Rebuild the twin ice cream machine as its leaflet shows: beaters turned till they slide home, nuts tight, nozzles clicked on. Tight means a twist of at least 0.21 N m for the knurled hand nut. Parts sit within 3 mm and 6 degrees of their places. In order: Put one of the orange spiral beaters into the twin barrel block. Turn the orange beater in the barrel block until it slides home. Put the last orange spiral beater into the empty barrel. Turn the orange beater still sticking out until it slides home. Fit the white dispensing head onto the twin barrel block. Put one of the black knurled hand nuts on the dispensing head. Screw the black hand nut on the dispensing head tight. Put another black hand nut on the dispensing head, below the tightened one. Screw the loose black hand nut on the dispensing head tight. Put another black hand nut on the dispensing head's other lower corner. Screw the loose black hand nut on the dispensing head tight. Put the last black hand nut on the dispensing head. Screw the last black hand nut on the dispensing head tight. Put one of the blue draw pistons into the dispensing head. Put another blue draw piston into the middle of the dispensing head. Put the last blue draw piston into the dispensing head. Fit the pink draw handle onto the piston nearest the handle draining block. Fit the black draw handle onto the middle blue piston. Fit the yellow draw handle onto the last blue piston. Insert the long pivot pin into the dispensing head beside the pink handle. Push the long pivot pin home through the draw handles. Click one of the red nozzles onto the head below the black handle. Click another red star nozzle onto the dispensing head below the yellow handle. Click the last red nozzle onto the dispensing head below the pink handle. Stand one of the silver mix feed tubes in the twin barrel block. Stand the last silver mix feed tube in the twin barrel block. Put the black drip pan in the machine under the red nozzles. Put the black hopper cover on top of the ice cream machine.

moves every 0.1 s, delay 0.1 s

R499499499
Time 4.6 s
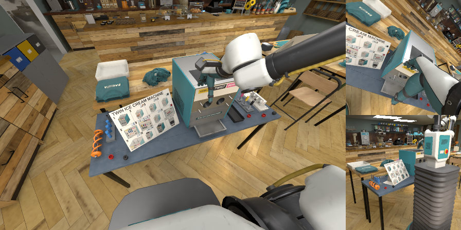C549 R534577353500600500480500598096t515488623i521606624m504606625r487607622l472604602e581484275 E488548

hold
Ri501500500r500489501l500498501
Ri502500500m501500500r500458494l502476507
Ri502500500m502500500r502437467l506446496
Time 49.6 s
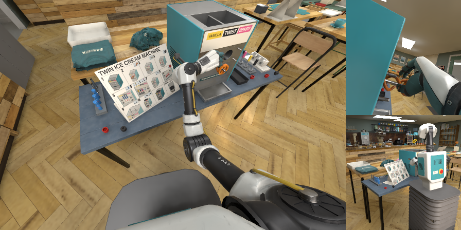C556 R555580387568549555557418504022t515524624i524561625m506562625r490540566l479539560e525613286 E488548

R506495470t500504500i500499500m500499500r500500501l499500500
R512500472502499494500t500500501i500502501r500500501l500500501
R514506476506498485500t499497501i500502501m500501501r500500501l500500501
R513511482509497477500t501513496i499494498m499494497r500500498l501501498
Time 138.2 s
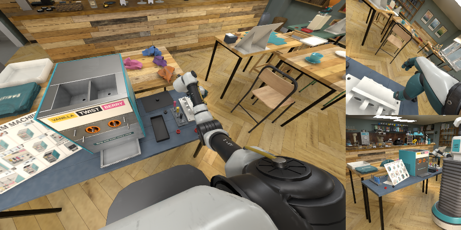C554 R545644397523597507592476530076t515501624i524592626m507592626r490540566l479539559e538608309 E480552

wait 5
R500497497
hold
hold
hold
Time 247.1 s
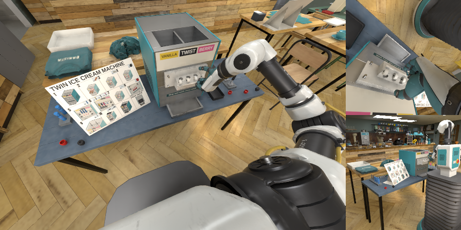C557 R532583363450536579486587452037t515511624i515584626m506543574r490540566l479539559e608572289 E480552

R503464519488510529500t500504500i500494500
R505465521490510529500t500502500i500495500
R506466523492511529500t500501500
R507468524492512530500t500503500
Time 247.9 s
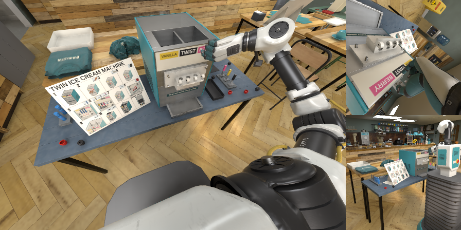C557 R539558382454516587419532451025t515518624i515574625m506543574r490540566l479539559e609570288 E480552

R516480525494515528500t500501500
R517484525494516528500
R518489523494517527500
R520494523493518527500
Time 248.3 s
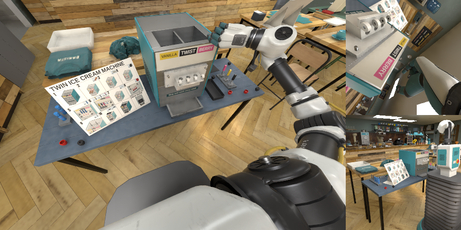C557 R547552392468510594405494469024t515519624i515574625m506543574r490540566l479539559e609571286 E480552

R521499522492519525500
R522503521491519525500
R523507519490519524500
R524511518489520523500
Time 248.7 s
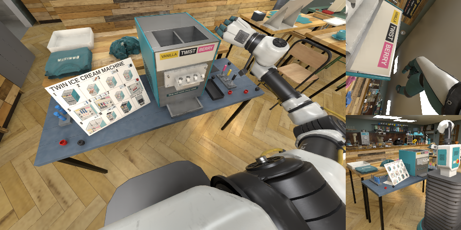C557 R557553401489515598409459496024t515519624i515574625m506543574r490540566l479539559e610575284 E480552

R524515516488520520500
R526517515488521519500
R525517512488520518500
R521519509487517518500
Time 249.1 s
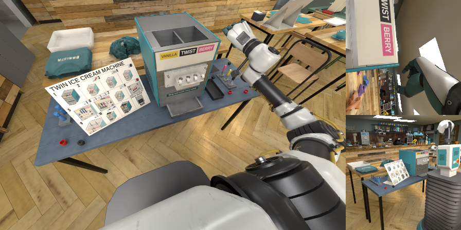C557 R569561407509532594427438528024t515519624i515574625m506543574r490540566l479539559e607580283 E480552

R518523507486516518500
R520530507483517518500
R523534507481518517500
R524537506479518517500
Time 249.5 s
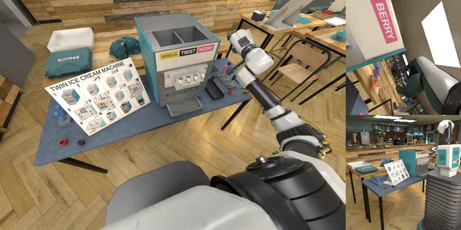C557 R578574410518556581453433557024t515519624i515574625m506543574r490540566l479539559e603587285 E480552

R524540504478518516500
R523541502477518515500
R523541500476517514500
R522542498475516514500
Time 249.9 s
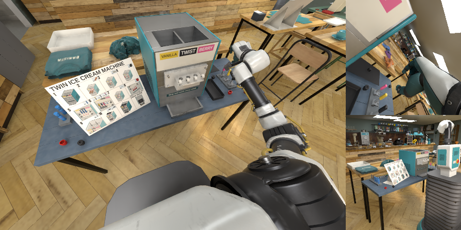C557 R588592411520582554484449584024t515519624i515574625m506543574r490540566l479539559e596593290 E480552

R522542496475515513500
R521542494476515514500
R519540492477515513500
R516535491479513512500
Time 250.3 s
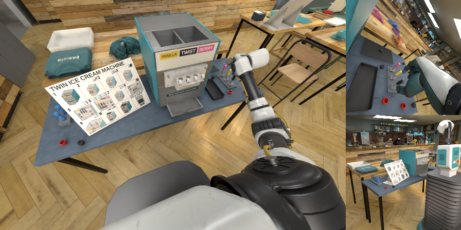C557 R596611408510597520510479597024t515519624i515574625m506543574r490540566l479539559e588593298 E480552

R512528491483510509500
R507519492488507507500
R503511494492504504500
R501503496
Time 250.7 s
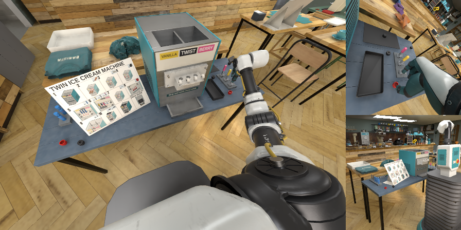C557 R599620404500600501521499598024t515519624i515574625m506543574r490540566l479539559e583592303 E480552

hold
hold
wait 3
R500498498
hold
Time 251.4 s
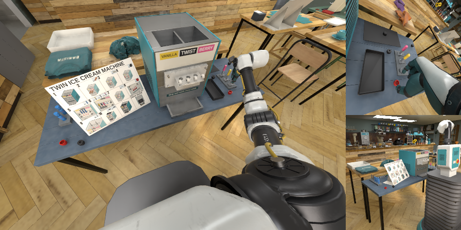C557 R599620404500600500521500598024t515519624i515574625m506543574r490540566l479539559e583592303 E480552

hold
hold
B500499501
B499495504
B498489509
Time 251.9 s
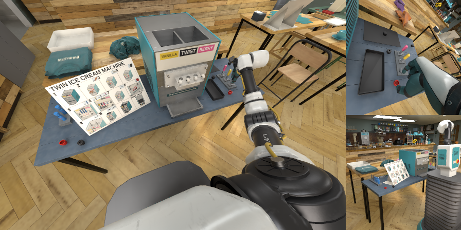C557 R600620404500600500521500598024t515519624i515574625m506543574r490540566l479539559e584592303 E480552

B496482514
B495476519
B495470524
B494465528
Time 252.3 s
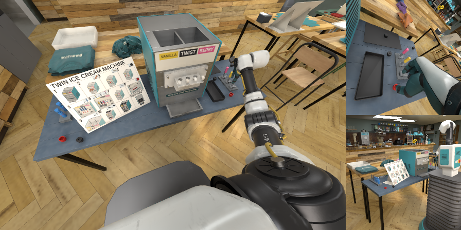C557 R600620404500600500521500598024t515519624i515574625m506543574r490540566l479539559e584592303 E480552

B493461531
B493458534
B492455536
B492453537
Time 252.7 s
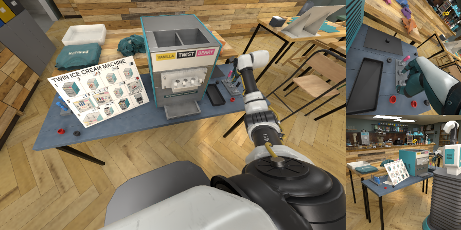C557 R600620404500600500521500598024t515519624i515574625m506543574r490540566l479539559e584592303 E480552

B492453538
B492454537
B492454536
B493456535
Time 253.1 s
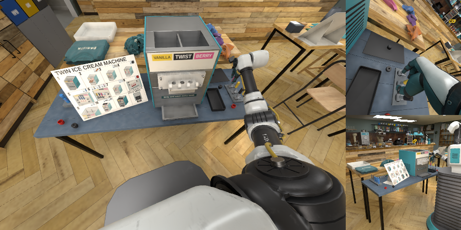C557 R599621404500600500521500598024t515519624i515574625m506543574r490540566l479539559e583592303 E480552

B493459533
B494464529
R498496498 B494468526
B495473522
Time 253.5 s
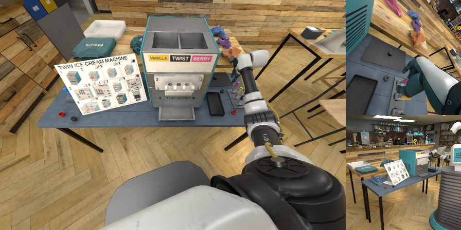C557 R599621404500600500521500598024t515519624i515574625m506543574r490540566l479539559e582592303 E480552

B496478517
B497484512
B498492507
hold
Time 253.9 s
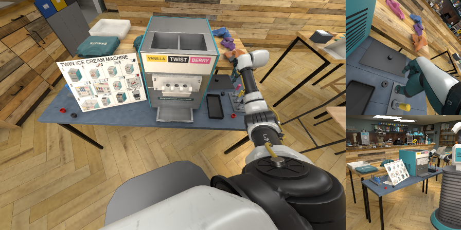C557 R599621404500600500521500598024t515519624i515574625m506543574r490540566l479539559e582592302 E480552

hold
hold
hold
hold
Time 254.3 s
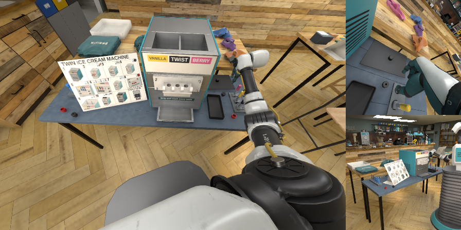C557 R600620404500600500521500598024t515519624i515574625m506543574r490540566l479539559e584592303 E480552

hold
hold
hold
R497512499
R495527500
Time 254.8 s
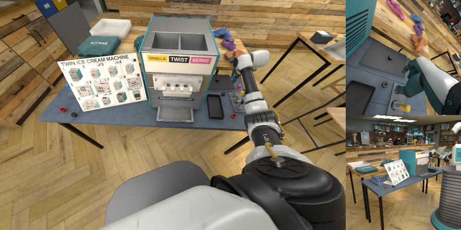C557 R600620404500600500521500598024t515519624i515574625m506543574r490540566l479539559e583592303 E480552

R494537500
R495533500
R496521499
hold
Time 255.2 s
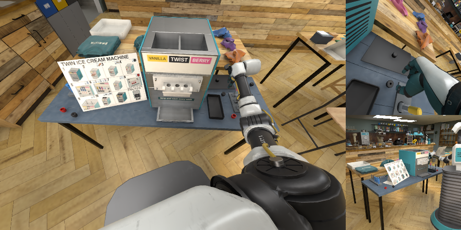C557 R598634404500600500521501598024t515519624i515574625m506543574r490540566l479539559e579597302 E480552

hold
R500497499
hold
hold
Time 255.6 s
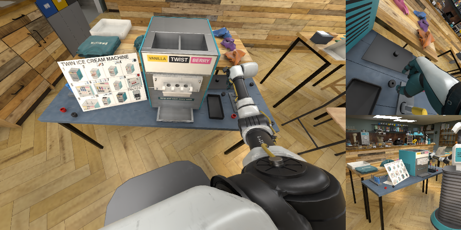C557 R598635405500600500521500598024t515519624i515574625m506543574r490540566l479539559e579597302 E480552

hold
R499504498
R500511497
R500520495
R500523495
